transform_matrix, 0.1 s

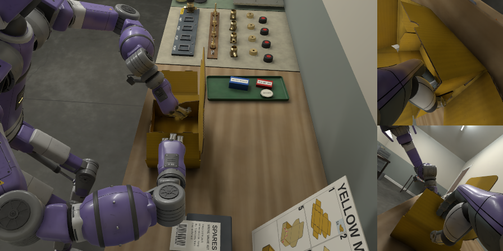R 507 -150 108, -5 62 -78, -5 78 62, 35, tips 15 22 124, 21 71 125, 4 73 125, -12 72 122. L 517 108 33, 58 38 -72, -29 92 25, 0, tips 13 -39 124, 22 -52 126, 3 -52 124, -12 -50 120. Base. Camera 604 -723 813, -5 70 -71, 100 9 1
right matrix: -0.998 -0.052 -0.045 0.507 -0.069 0.780 0.622 -0.150 0.003 0.623 -0.782 0.108; gripper: 0.035; thumb: 0.015 0.022 0.124; index: 0.021 0.071 0.125; middle: 0.004 0.073 0.125; ring: -0.012 0.072 0.122
left matrix: -0.760 -0.292 0.581 0.517 -0.064 0.923 0.380 0.108 -0.647 0.251 -0.720 0.033; gripper: 0.000; thumb: 0.013 -0.039 0.124; index: 0.022 -0.052 0.126; middle: 0.003 -0.052 0.124; ring: -0.012 -0.050 0.120
base: 0.000 0.000 0.000

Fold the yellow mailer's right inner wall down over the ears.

right matrix: -0.998 -0.055 -0.041 0.506 -0.069 0.834 0.548 -0.124 0.004 0.549 -0.836 0.111; gripper: 0.034; thumb: 0.015 0.022 0.125; index: 0.021 0.072 0.125; middle: 0.004 0.072 0.125
left matrix: -0.742 -0.301 0.599 0.517 -0.056 0.918 0.392 0.110 -0.668 0.257 -0.698 0.024; thumb: 0.019 -0.069 0.110; index: 0.019 -0.031 0.116; middle: 0.004 -0.046 0.121
